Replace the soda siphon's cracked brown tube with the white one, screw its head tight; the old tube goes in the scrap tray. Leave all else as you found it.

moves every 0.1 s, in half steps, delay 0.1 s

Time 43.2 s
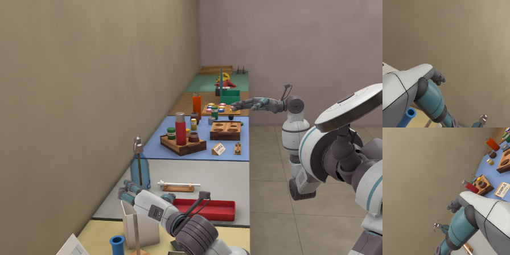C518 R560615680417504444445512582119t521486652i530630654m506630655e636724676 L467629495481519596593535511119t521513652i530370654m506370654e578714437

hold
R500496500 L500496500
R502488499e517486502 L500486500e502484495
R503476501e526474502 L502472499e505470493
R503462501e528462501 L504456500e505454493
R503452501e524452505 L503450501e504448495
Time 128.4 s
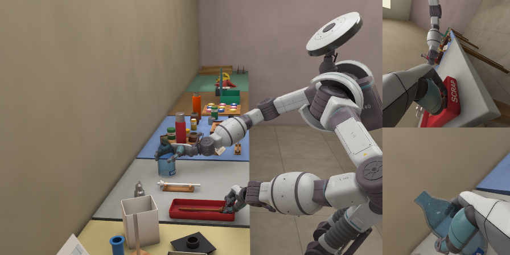C518 R458688698434524429427498568074t525511653i532605654m507607655e608643767 L532704592447582522500526403000t516453651i524427654m509444579e633620484

hold
Lt505482494i503518493
L496502500t501500500i500501500
Lt500501500i500499500
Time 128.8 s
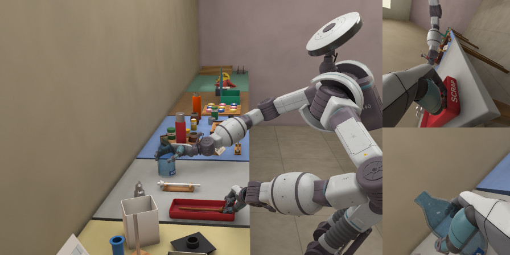C518 R458688698434524429427498568074t525511653i532605654m507607655e608643767 L532704591447582522500526403000t516454652i524426654m509444579e633620484

L496502502
L496500502t501500500i500500499
Li500500499
L496498500t501504500i499496500m500500501
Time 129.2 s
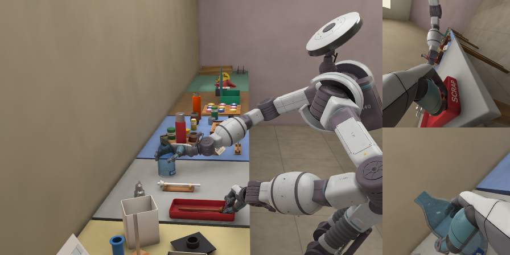C518 R458688698434524429427498568074t525511653i532605654m507607655e608642767 L532703591447582522500526403001t516456652i524425654m509444579e633619484

L496498502t504512500i499490500m500499504
L496488502t505517500i498484500m500501508
L498476502t504518501i498486501m500504507
L496456502t504517501i499490501m500502509
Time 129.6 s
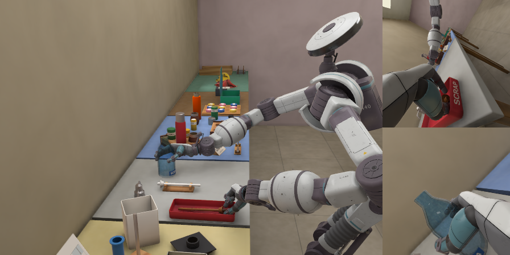C518 R458688698434524429427498568074t525511653i532605654m507607655e608643767 L532701592447582522500526403023t520471652i522410654m509446586e633617483

L492444505500500498500i499496500
L468446522497500490500t501502500i500499500m500499505e434444491
L443456542493500481500t499497500i500501500e374432501
L420474558492502473500
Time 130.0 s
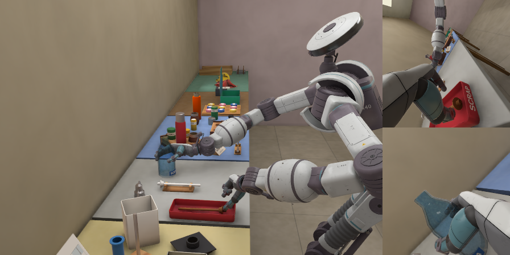C518 R458688697434524429427498568074t525511653i532605654m507607655e608643767 L528690595453586520502524403032t522479653i521406655m509446592e621607482

L411492566490502469500
L407500572490502467500i500501500
L400500577488502465500
L394500581488502465500
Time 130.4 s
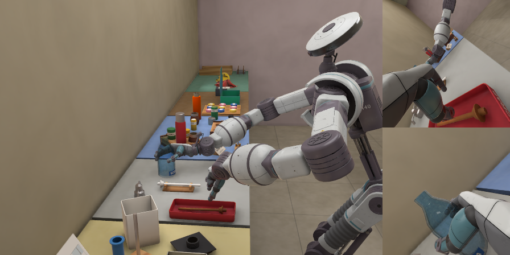C518 R458688698434524429427498568074t525511653i532605654m507607655e608643767 L511689609474595515505517402030t522477653i522407655m509446593e585599491

L392500583487502463500
L392504581487500463500
L392504581487500463500e349476622
L392506579488502465500e362478631
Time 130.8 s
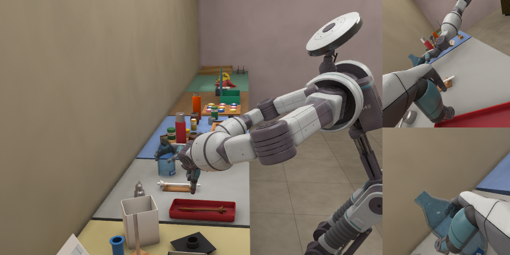C518 R458688698434524429427498568074t525511653i532605654m507607655e608642767 L491689625500600507507507400030t521477653i522407655m509446593e552595512

L390502580488502465500e374484641
L394508581487502463500e385500652
L392508583486502465500e396518663
L396510579486502467500e416544660
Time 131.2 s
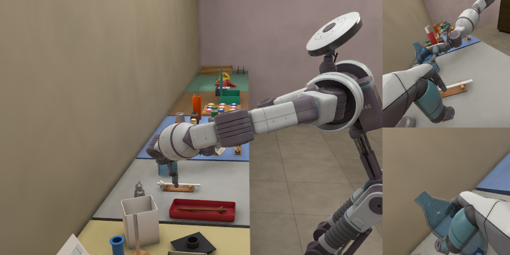C518 R458688698434524429427498568074t525511653i532605654m507607655e608643767 L471689640526597499505497400030t521477653i522407655m509446593e528595543

L405510571488500469500
L416512560490500473500
L428508549491500479500
L445508536493500485500
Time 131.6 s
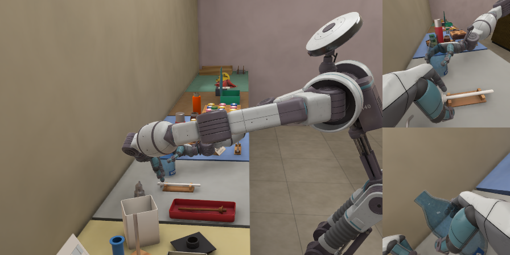C518 R458688698434524429427498568074t525511653i532605654m507607655e608642767 L456689653545589493503491400030t521477653i522407655m509446593e517605575

L464508522495500490500
L477508510
L488506503498500498500e498514522
Le500510504
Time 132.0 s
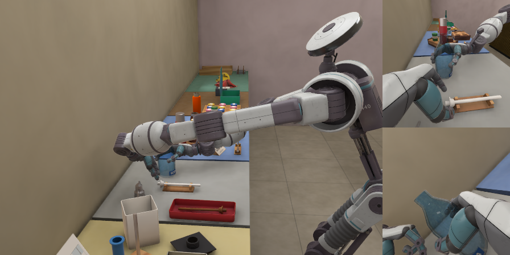C518 R458688698434524429427498568074t525511653i532605654m507607655e608642767 L451689657549587491503489401030t521477653i522407655m509446593e515609588

hold
hold
hold
hold
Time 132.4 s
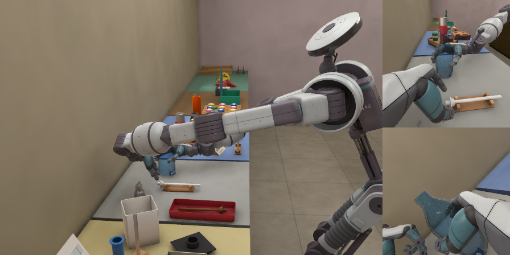C518 R458688698434524429427498568074t525511653i532605654m507607655e608643767 L451690657549587491503488401030t521477653i522407655m509446593e515610587

hold
L494516504
L491530507
L491546509
L491552507498500500500
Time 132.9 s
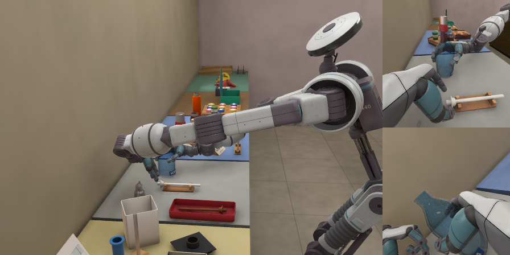C518 R458688698434524429427498568074t525511653i532605654m507607655e608643767 L450694658549587491503489401030t521477653i522407655m509446593e516613591

L494546504
L496532502
L496516502
hold
